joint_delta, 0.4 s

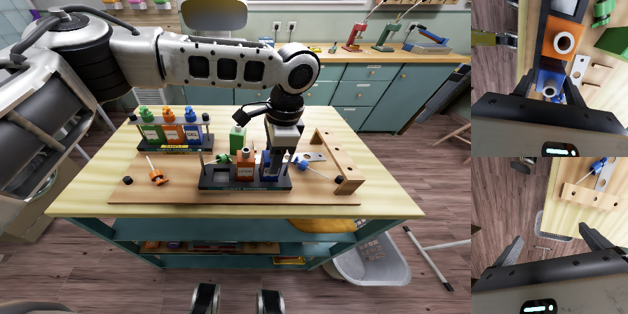R joints 135 73 -107 110 -69 110 -81, 350 -349 242, 0 0 -100, 87 50 0, 110. L joints 102 3 -96 87 102 -85 -3, 399 -62 106, 0 0 -100, 100 7 0, 56. Torso joints 382. Base. Head 5 46. Camera 120 7 396, 69 6 -72, 8 -100 0

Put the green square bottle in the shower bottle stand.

R500500500501500500500500 L521504526490519469468499 B500500500
